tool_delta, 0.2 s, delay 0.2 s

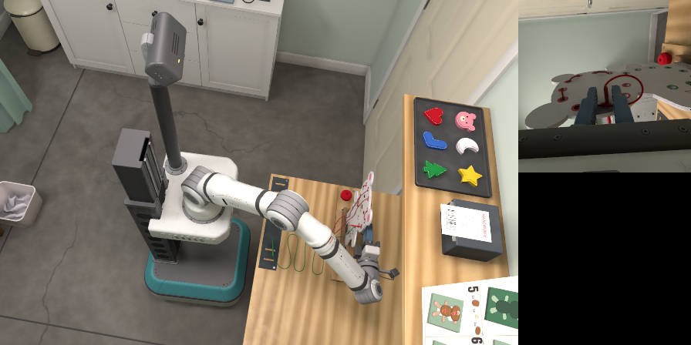R 458 1338 494, 16 17 97, -2 99 -17, 19. Base. Camera 1615, 6 89 46, 100 -7 0

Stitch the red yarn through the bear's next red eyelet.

R505504466503508502512 B500500500
